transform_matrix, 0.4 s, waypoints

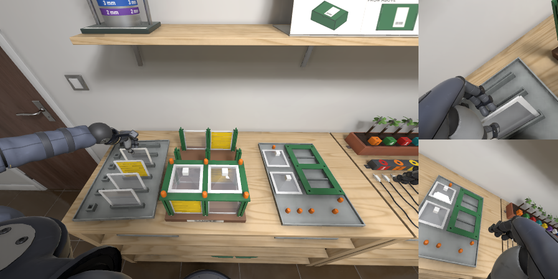R 421 -370 350, 0 0 -100, 100 0 0, 96, tips 15 -12 123, 21 106 124, 4 106 125, -13 107 122, -28 104 102. L 489 523 147, 0 -1 -100, -94 -35 0, 17, tips 15 -31 124, 24 -63 125, 6 -63 125, -10 -40 66, -22 -39 60. Base. Head 18 44. Camera 128 26 693, 68 22 -70, 31 -95 0
right matrix: 0.002 1.000 0.002 0.421 1.000 -0.002 -0.002 -0.370 -0.002 0.002 -1.000 0.350; gripper: 0.096; thumb: 0.015 -0.012 0.123; index: 0.021 0.106 0.124; middle: 0.004 0.106 0.125; ring: -0.013 0.107 0.122; little: -0.028 0.104 0.102
left matrix: 0.349 -0.937 -0.002 0.489 -0.937 -0.349 -0.006 0.523 0.005 0.004 -1.000 0.147; gripper: 0.017; thumb: 0.015 -0.031 0.124; index: 0.024 -0.063 0.125; middle: 0.006 -0.063 0.125; ring: -0.010 -0.040 0.066; little: -0.022 -0.039 0.060
base: 0.000 0.000 0.000
head: 0.316 0.769

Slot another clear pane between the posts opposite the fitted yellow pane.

right matrix: -0.006 1.000 0.003 0.421 1.000 0.006 -0.005 -0.370 -0.005 0.003 -1.000 0.350
left matrix: 0.345 -0.939 0.007 0.489 -0.939 -0.345 -0.003 0.523 0.006 -0.006 -1.000 0.141; gripper: 0.004; thumb: 0.015 -0.038 0.124; index: 0.024 -0.056 0.125; middle: 0.006 -0.056 0.125; ring: -0.010 -0.040 0.065; little: -0.021 -0.039 0.059
base: 0.000 0.000 -0.001
head: 0.314 0.769
